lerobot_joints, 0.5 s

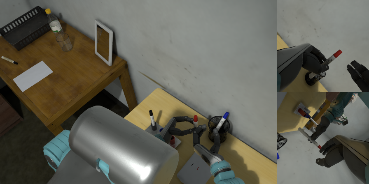R joints 8 24 -28 132 49 -30 -113, 458 -33 965, 96 29 0, -29 96 -1, 24, tips 15 27 125, 21 66 125, 4 66 125. L joints -1 13 -29 116 -44 -14 139, 477 41 903, 53 -85 2, -85 -53 -1, 11, tips 15 -33 124, 21 -59 125, 4 -59 125. Torso joints 262. Base. Camera 1 -228 1836, 42 47 -78, 60 -79 -16
{"right_j1.pos": 8.4, "right_j2.pos": 24.1, "right_j3.pos": -27.6, "right_j4.pos": 131.8, "right_j5.pos": 49.2, "right_j6.pos": -30.0, "right_j7.pos": -113.4, "right_grip.pos": 25, "right_thumb_x.pos": 15.0, "right_thumb_y.pos": 27.4, "right_thumb_z.pos": 124.7, "right_index_x.pos": 21.3, "right_index_y.pos": 66.0, "right_index_z.pos": 125.2, "right_middle_x.pos": 4.4, "right_middle_y.pos": 66.4, "right_middle_z.pos": 125.2, "left_j1.pos": -1.4, "left_j2.pos": 13.4, "left_j3.pos": -28.7, "left_j4.pos": 116.1, "left_j5.pos": -43.9, "left_j6.pos": -13.9, "left_j7.pos": 139.4, "left_grip.pos": 11, "left_thumb_x.pos": 15.1, "left_thumb_y.pos": -33.5, "left_thumb_z.pos": 124.3, "left_index_x.pos": 21.2, "left_index_y.pos": -59.4, "left_index_z.pos": 124.9, "left_middle_x.pos": 4.0, "left_middle_y.pos": -59.4, "left_middle_z.pos": 124.8, "t1.pos": 261.8, "forward.pos": 0.0, "left.pos": 0.0, "turn_left.pos": 0.0}

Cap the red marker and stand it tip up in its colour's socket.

{"right_j1.pos": 8.5, "right_j2.pos": 24.2, "right_j3.pos": -27.6, "right_j4.pos": 131.7, "right_j5.pos": 49.3, "right_j6.pos": -29.9, "right_j7.pos": -113.5, "right_grip.pos": 25, "right_thumb_x.pos": 14.9, "right_thumb_y.pos": 27.6, "right_thumb_z.pos": 124.7, "right_index_x.pos": 21.3, "right_index_y.pos": 66.2, "right_index_z.pos": 125.2, "right_middle_x.pos": 4.4, "right_middle_y.pos": 67.0, "right_middle_z.pos": 125.2, "left_j1.pos": -13.7, "left_j2.pos": 18.1, "left_j3.pos": -14.0, "left_j4.pos": 117.7, "left_j5.pos": -41.7, "left_j6.pos": 1.2, "left_j7.pos": 143.2, "left_grip.pos": 0, "left_thumb_x.pos": 14.8, "left_thumb_y.pos": -44.6, "left_thumb_z.pos": 121.2, "left_index_x.pos": 20.8, "left_index_y.pos": -53.5, "left_index_z.pos": 122.9, "left_middle_x.pos": 4.6, "left_middle_y.pos": -54.6, "left_middle_z.pos": 123.0, "t1.pos": 261.7, "forward.pos": 0.0, "left.pos": 0.3, "turn_left.pos": 0.0}
